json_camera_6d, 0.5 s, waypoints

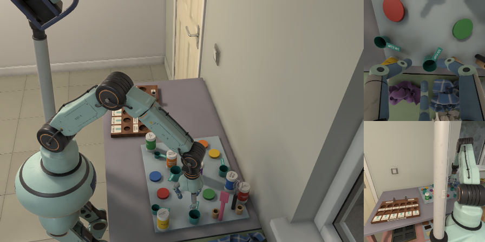R 30 306 1477, -4 74 67, 96 22 -18, 57, tips 0 -37 147, 32 19 147, -32 19 147. Base. Camera 1344, 4 -74 -67
{"arm": {"position": [0.030, 0.306, 1.477], "rotation": [0.280, -0.636, 0.719, 0.959, 0.218, -0.181], "gripper": 0.057, "thumb": [0.000, -0.037, 0.147], "index": [0.032, 0.019, 0.147], "middle": [-0.032, 0.019, 0.147]}, "base": [0.000, 0.000, 0.000]}

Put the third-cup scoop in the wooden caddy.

{"arm": {"position": [0.051, 0.357, 1.492], "rotation": [0.366, -0.618, 0.696, 0.930, 0.272, -0.248], "gripper": 0.058, "thumb": [0.000, -0.037, 0.147], "index": [0.032, 0.019, 0.147], "middle": [-0.032, 0.019, 0.147]}, "base": [0.000, 0.000, 0.000]}
